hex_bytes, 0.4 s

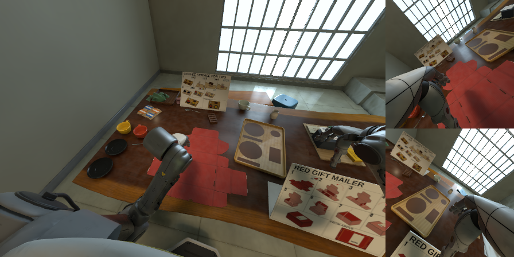R 492 424 307, 0 100 0, 30 0 95, 104, tips 9 -10 133, 25 112 135, 7 113 135, -11 113 131. L -48 519 353, 0 100 0, -30 0 -95, 104, tips 9 10 133, 25 -112 135, 7 -113 135, -11 -113 131. Base. Head 18 45. Camera 773, 0 71 71, 100 0 0

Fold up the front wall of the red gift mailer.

80C7FF7FC8008008000008008008008008008008008008008008008007F5801802800800800000800800800800800800800800800800800800741D4C8A1800800
